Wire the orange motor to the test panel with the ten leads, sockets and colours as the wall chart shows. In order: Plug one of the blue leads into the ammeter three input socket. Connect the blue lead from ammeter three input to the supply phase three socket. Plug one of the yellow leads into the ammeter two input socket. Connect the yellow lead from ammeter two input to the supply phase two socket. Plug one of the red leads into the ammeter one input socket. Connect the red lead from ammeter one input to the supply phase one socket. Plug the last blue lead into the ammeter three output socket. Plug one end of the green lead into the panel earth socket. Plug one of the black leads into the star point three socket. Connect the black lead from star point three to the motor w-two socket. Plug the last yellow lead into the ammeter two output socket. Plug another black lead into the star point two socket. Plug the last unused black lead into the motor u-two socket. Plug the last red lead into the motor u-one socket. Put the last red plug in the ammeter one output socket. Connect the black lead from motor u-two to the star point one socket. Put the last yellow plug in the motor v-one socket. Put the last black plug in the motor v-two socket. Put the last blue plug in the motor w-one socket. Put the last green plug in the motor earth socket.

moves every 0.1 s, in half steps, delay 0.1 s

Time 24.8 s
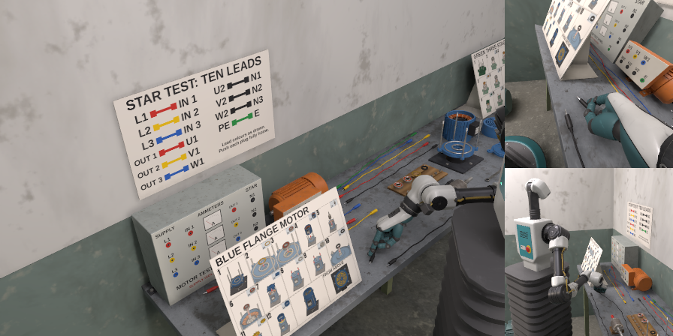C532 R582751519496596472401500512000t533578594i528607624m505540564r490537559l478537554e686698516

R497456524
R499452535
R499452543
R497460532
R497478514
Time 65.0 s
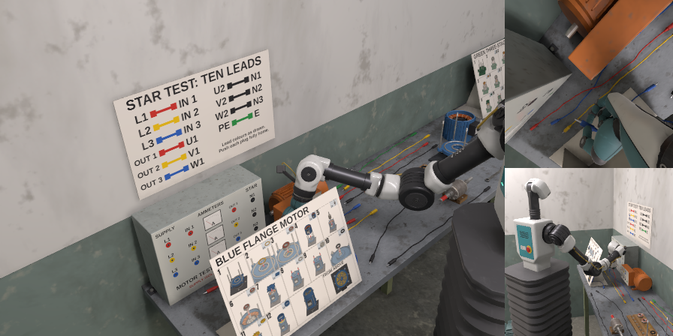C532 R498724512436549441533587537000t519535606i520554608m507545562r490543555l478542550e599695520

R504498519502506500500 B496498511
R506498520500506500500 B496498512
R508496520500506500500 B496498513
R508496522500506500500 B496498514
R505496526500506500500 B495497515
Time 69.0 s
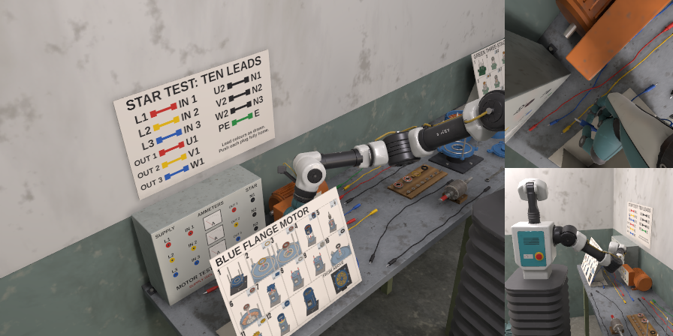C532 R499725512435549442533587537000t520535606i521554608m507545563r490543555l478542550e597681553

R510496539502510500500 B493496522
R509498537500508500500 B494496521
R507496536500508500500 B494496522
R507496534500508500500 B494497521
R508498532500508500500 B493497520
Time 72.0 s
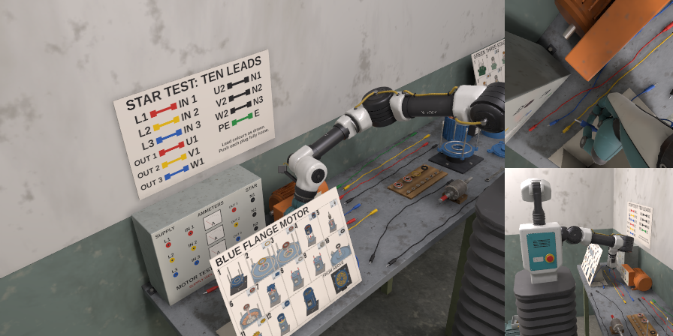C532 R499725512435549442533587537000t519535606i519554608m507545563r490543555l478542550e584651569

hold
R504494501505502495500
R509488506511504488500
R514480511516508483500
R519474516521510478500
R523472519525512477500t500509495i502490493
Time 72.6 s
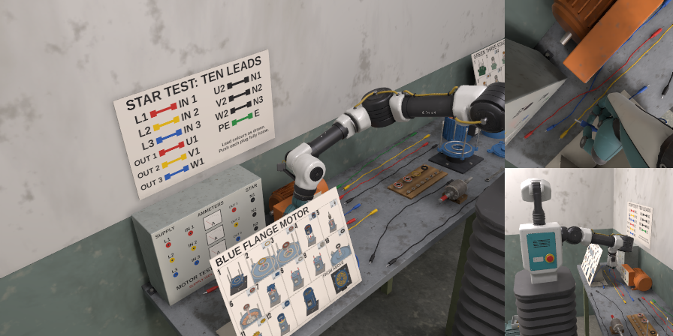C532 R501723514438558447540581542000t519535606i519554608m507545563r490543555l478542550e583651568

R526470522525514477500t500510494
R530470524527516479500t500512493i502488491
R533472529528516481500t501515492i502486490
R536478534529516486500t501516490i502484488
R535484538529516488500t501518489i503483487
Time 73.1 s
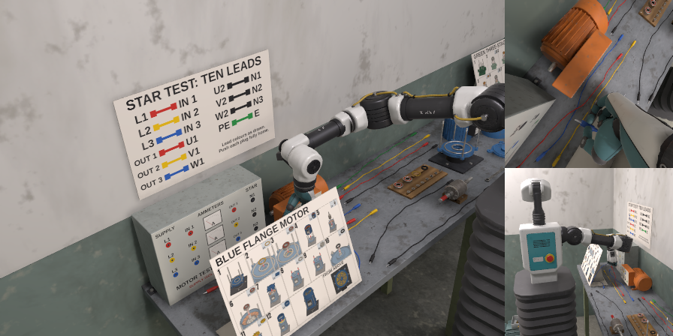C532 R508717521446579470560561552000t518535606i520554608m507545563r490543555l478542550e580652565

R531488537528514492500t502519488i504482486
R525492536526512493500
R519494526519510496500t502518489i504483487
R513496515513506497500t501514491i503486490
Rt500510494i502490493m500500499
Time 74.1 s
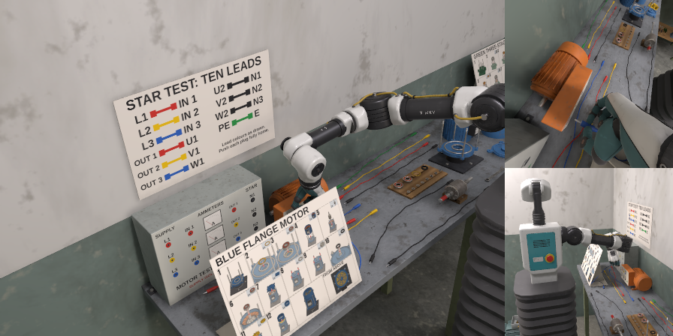C532 R515716533451587498572542556000t518535606i520554608m507545562r490543555l478542550e580652565

B501500500
B506499500
B513499500
R497498495 B520498500
B526497500
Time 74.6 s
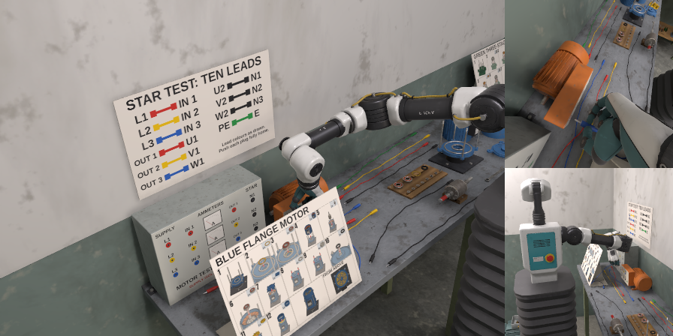C532 R513715531451587498572542556000t518535606i520554608m507545562r490543555l478542550e578652563

B532497500
B536497500
B541496500
B545495500
B549495500
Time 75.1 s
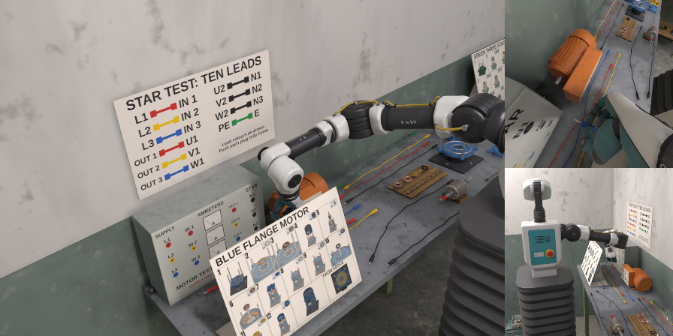C532 R497715519451587498572542556000t518535606i520554608m507545562r490543555l478542550e564653553

B549495500
B551495500
B552495500
B551495500
B548495500
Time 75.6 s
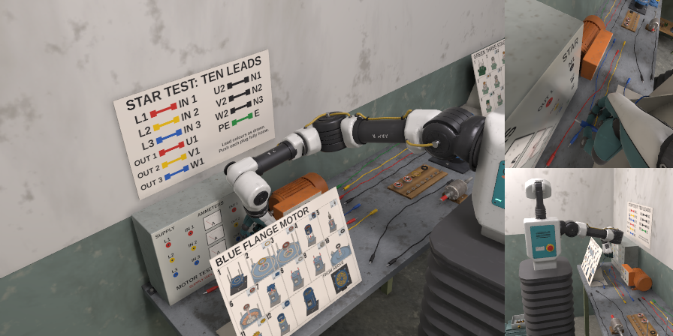C532 R475716503451587498572542556000t518535606i520554608m507545562r490543555l478542550e542652537

B546495500
B542495500
B539496499
B533497500
B528497500
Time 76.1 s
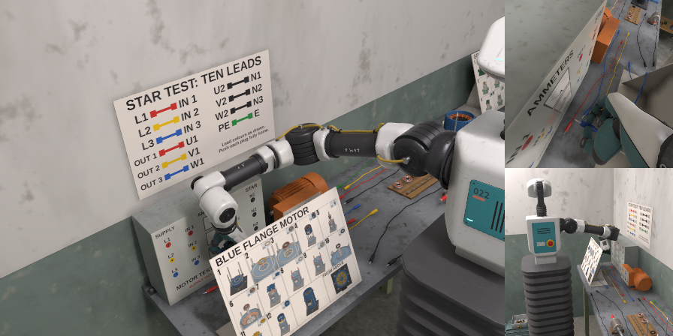C532 R455716490451587498572542555000t518535606i520554608m507545562r490543555l478542550e522652523

B521498500
B515499500
B508499500
hold
hold
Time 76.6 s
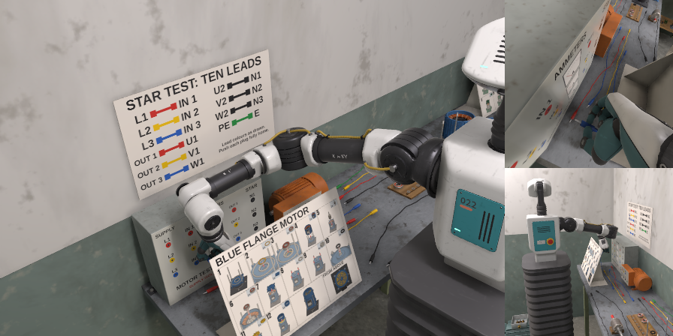C532 R449716484451587498572542556000t518535606i520554608m507545562r490543555l478542550e514652517

hold
hold
hold
hold
R490514510500500502500
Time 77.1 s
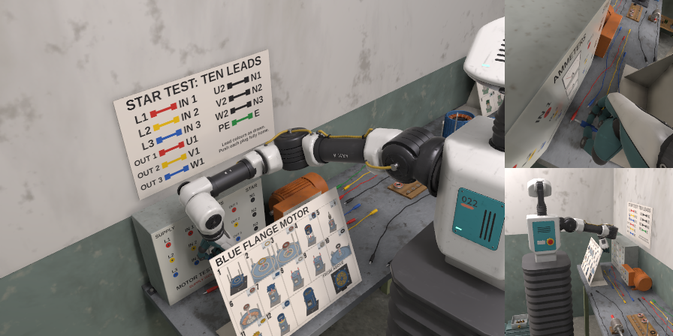C532 R449715485451587498572542555000t518535606i520554608m507545562r490543555l478542550e514652517

R479530524
R477540524498502502500
R482540517497502504500
R490536508t500511495i502489493m500500501
R495532503500500502500t499508496i501491494
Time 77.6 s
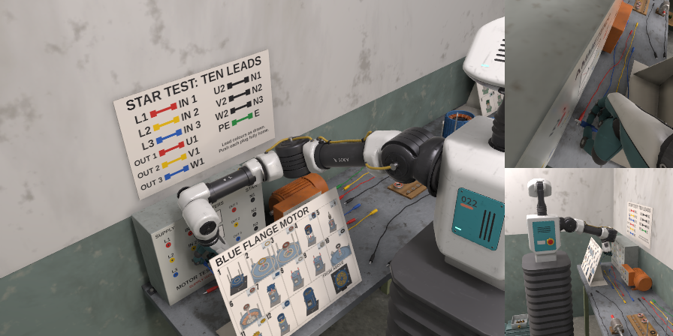C532 R444725490449586497572544554000t518535606i520554608m507545562r490543555l478542550e515658516

R496526499500500502500
R498522500
R500514500
R500508500500500502500
hold
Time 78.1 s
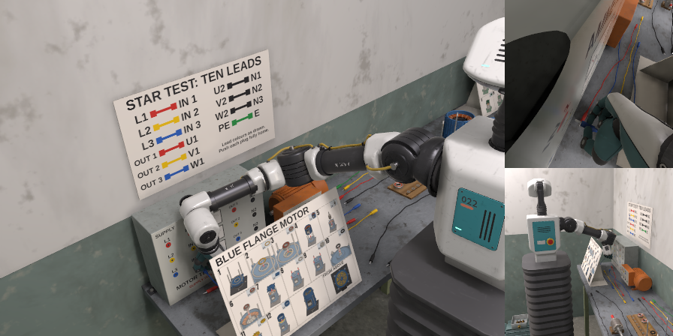C532 R443731490449586497571545554000t518535606i519554608m507545563r490543555l478542550e516663513

hold
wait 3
R502496500
R503494505
R501494506
R496494507
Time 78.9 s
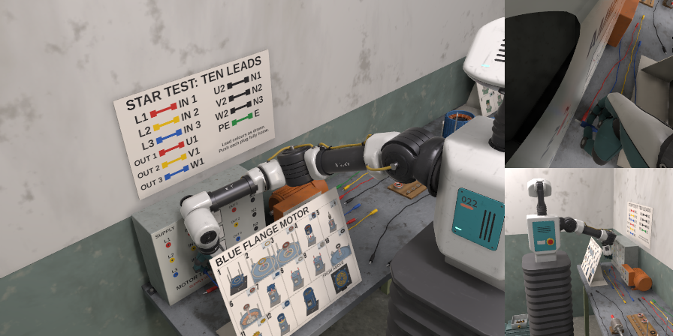C532 R443731491448585497571545554000t518535606i519554608m507545563r490543555l478542550e516663514

R495496505
R497496505
R497496505
R499496506
R499496506
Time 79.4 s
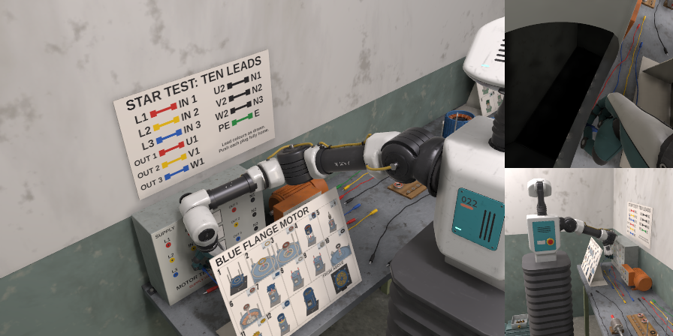C532 R442731492448585497571545554000t517535606i519554608m507545563r490543555l478542550e516662514

hold
Rt501511494i502489492
Rt502513493i503487491
Rt502515492i503486489
R500494500500498500500t503517490i503484487
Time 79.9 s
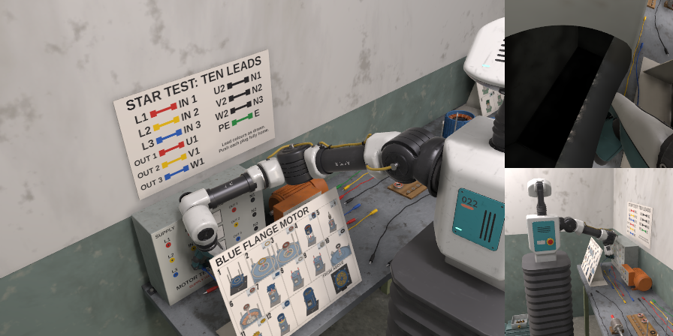C532 R441731493448585497571545554000t516535606i520554608m507545563r490543555l478542550e516662514

R502496500t504518489i504482486
R502496500500500500500t504519488i505482485
hold
hold
hold
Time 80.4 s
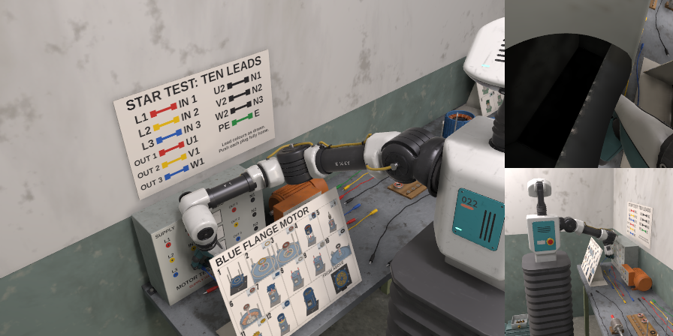C532 R441731493448585496571545554000t516535606i519554608m507545563r490543555l478542550e515662514

R499496506
R496496509
R493494515
R491494514
R490494518
R488494520
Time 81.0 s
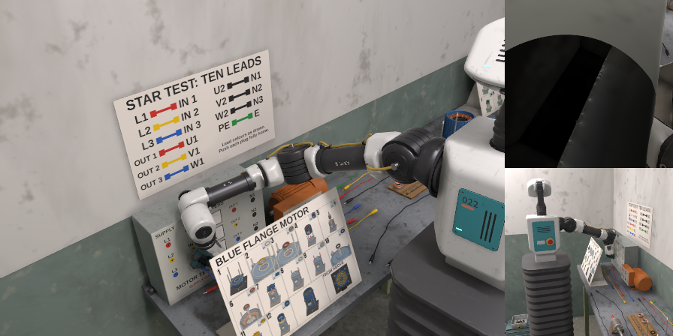C532 R440731494449586496571545554000t516535606i519554608m507545563r490543555l478542550e515662514

R488494520
hold
hold
hold
R502496502
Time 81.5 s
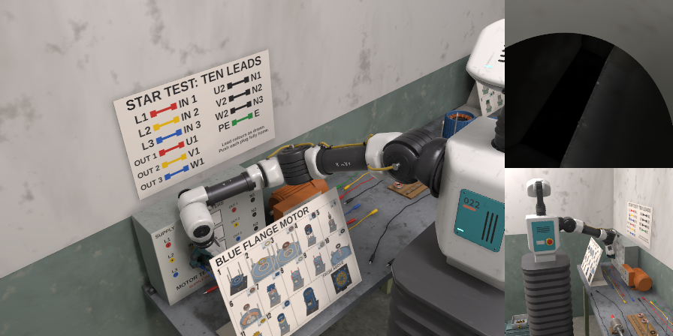C532 R439731495449586496571545554000t513536605i519555609m507545563r490543555l478542550e515662513

R508496491
R508496489
Rt505519488i504482486
R507494495
Rt504517489i504483487
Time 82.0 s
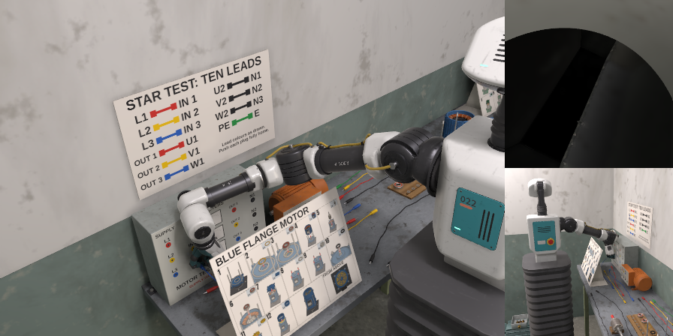C532 R440731495448585497571545554000t515536606i519554608m507545563r490543555l478542550e515662514

Rt504518489
R505496497t504519488i504482486
hold
Rt502510495i502490494
R502496500t501500500i500499500
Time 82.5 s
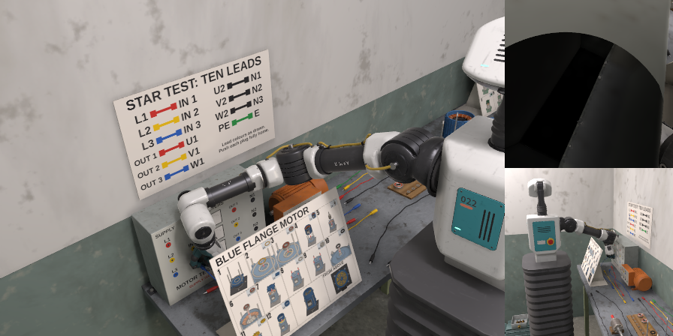C532 R440731494448585497571545554000t515536606i519554609m507545563r490543555l478542550e515662514

R504494499t500498500i500502500
R509488496t500495500i499504500
R518480490t500491501i499511499m500499503r500499502l500499501
R528472485t501493501i499510499m500499506r500498506l500499503
R529460479t502498500i500506499r500499504l501498506
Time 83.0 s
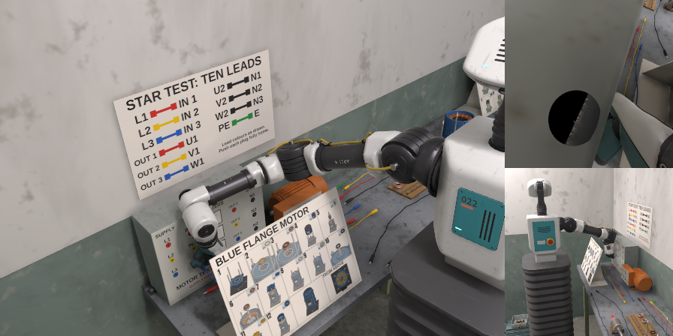C532 R442728493448585496571545554009t515529606i518562608m507545564r490543556l478541551e515660515

R525444468i500501500m499500506r500498507l500499505
R520442463m499500505l500499502
R515458466m500499505r500499504l500500502
R510474473r500500502
R506484483r500500502
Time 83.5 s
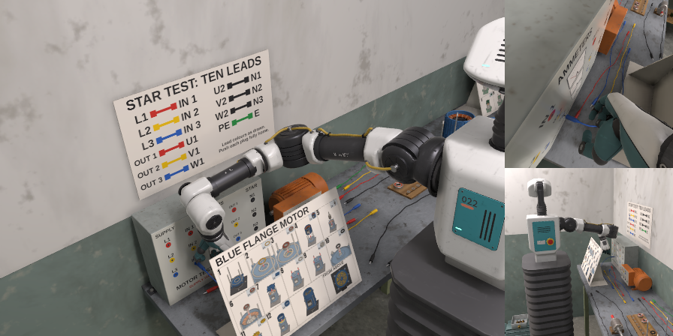C532 R447717486448585497571545554011t517529606i518565608m506544573r490540564l478540556e514651518

R504488491m500500501l501500502
hold
hold
Rl500500501
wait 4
R501496496
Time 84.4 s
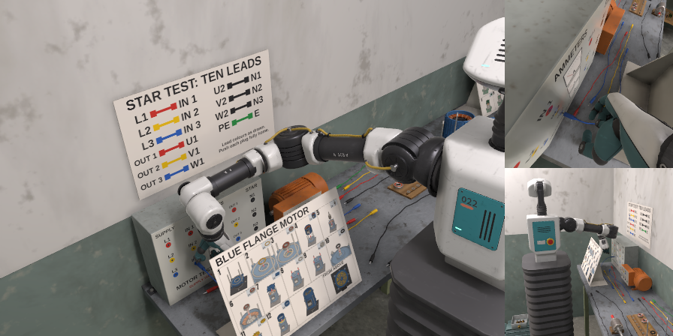C532 R448716484448585496571545554010t517529606i518565608m507543574r490540566l478540559e514651518

hold
hold
hold
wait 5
R505498495505498495500
R510498490510498490500
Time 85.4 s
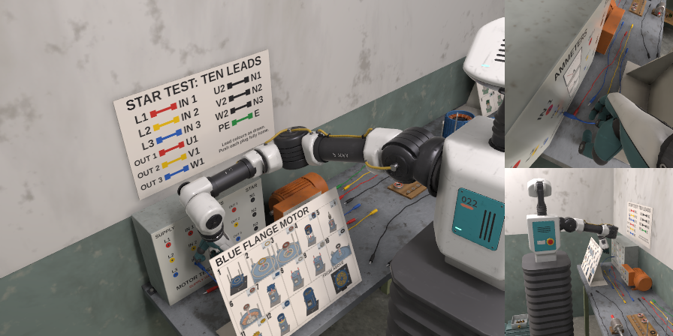C532 R448716484448586497571545554010t517529606i518565608m507543574r490540566l478540559e514652517

R507502493
R500506502
R495510513
R494516521
R490534531
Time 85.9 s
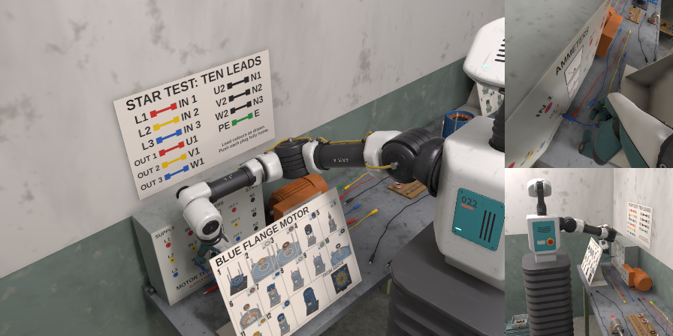C532 R448718485452588500572540557010t517529606i518565608m507543574r490540566l478540559e514658515

R485550534
R478548528
R476536519
R477522512502500500500
R484514509
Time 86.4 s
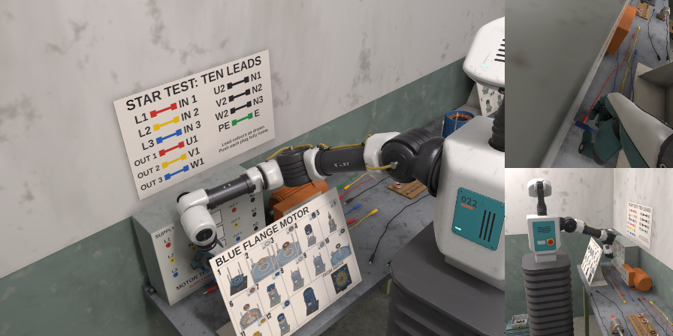C532 R443729492452588500572539557010t517529606i518565608m507543574r490540566l478540559e515663513

R493506505
hold
hold
Rt500504501i500495500
hold
Rt500504500i500494499
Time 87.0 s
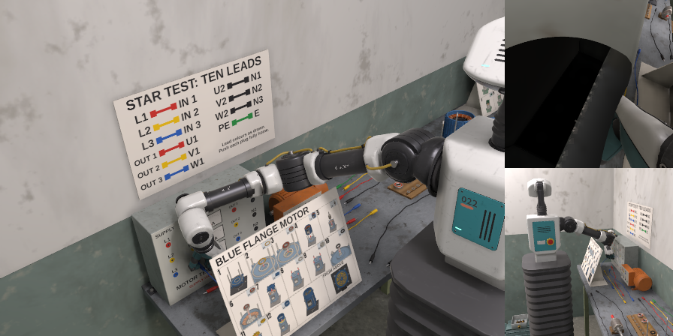C532 R441731493452588500572539557008t517530606i518563608m507543574r490540566l478540559e514666510

Rt501503500i501494500
Ri501495500
Rt500502500i500495500
Rt500499500i501495500
Rt500502498i501496498
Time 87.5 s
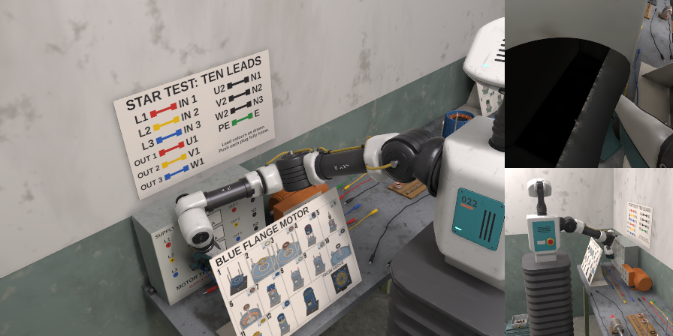C532 R441731493452588500572539557000t518534607i519556608m507543574r490540566l478540559e514666510

Rt501510494i502490493m500500497r500500497l501500498
Rt502518489i503485488
Rt503520488i504483487m500500497r500500497l501500497
Rt502517490i503484489m500500497r500500497
Rt501513494i502488493m500500497r500500497l501500498
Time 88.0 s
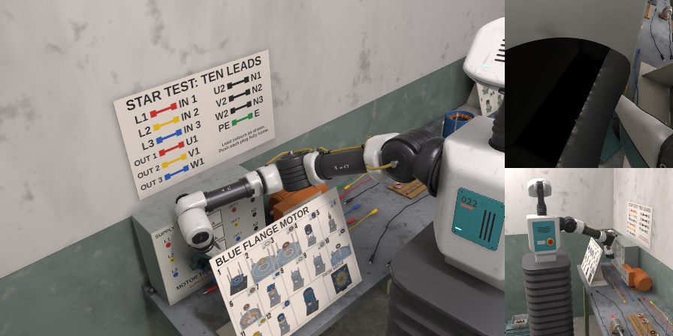C532 R441731493452588500572539557000t518535606i519554608m507543571r490540563l479540557e514666510

Rt501510495i502490494m500500497r500500497l500500498
Rm500500497r500500497l500500498
Rm500500497l500500498
Rm500500497r500501497l500501498
hold
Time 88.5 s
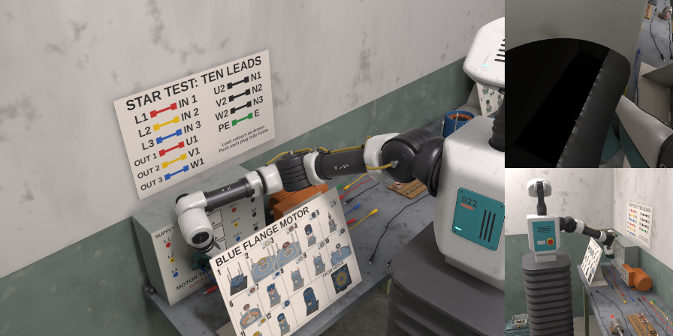C532 R441731493452588500572539557000t518535606i519554609m507544566r490540559l479540554e514666510

R500496500m500500497l500501498
R497494504
R494494509m500501498r500501499l500501499
R491494514t502511494i503488492l500501499
R489494516t502513493i503486490r500501499
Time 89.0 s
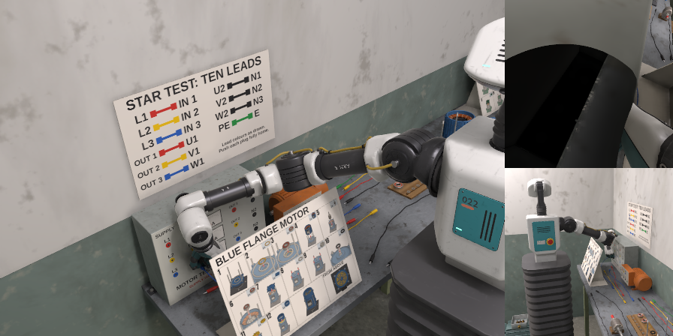C532 R440731494453588500572539557000t517535606i519554609m507544563r490541557l478541551e514665510

R486494518t503515492i503484489m500501500r499501499
R486494518t504517490i504482487r499502499
R489494516t505519489i504481485
Ri504480484
Rt507519489
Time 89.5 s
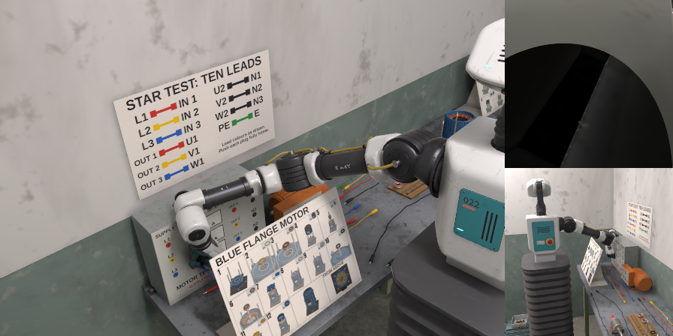C532 R439731496453588500573539557000t514536606i519555609m507545563r490543556l478542551e514665510

R492494511
Rt506519488
hold
hold
R502496500
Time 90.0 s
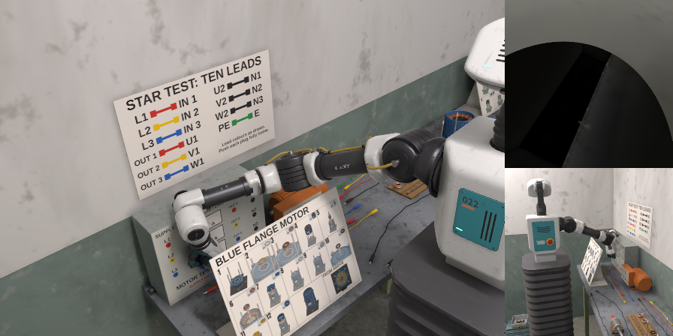C532 R439731496453588500573539557000t515536606i519554609m507545563r490543556l478542551e514665510

R507496493
R508498491
Rt504518489i504482487
Rt503519488i504482486
Rt503520487i504481485
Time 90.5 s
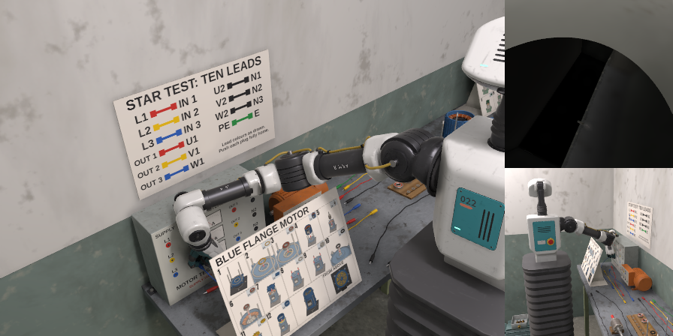C532 R439731496452588501572539557000t517535606i519554609m507545563r490543556l478542551e514665510

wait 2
R502496498t501511494i502489493
R502496500t499500500i500499500
R507490497t500498500i500502500
R514484493t500495500i499504500
R523476486t500491500i498512499m500499503r500499502l500499501
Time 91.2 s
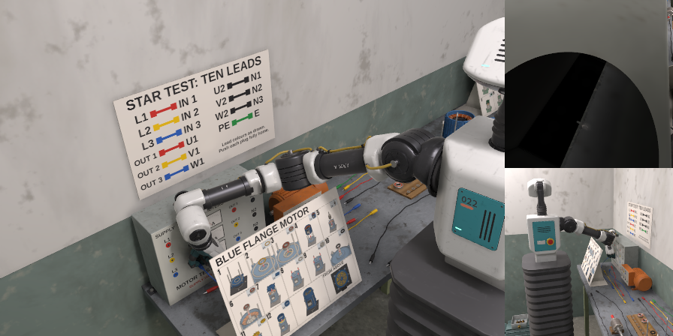C532 R440730495452588500572539557001t516534606i519555609m507545563r490543556l478542551e514665510

R528466483t501493502m500499507r501496504l501497503
R526452473t501498500i499507499m500498507r500499505l500499504
R521440466i500501499m500499507r500499503l501499503
R517450467m499500505r500501505l501499506
R514468470
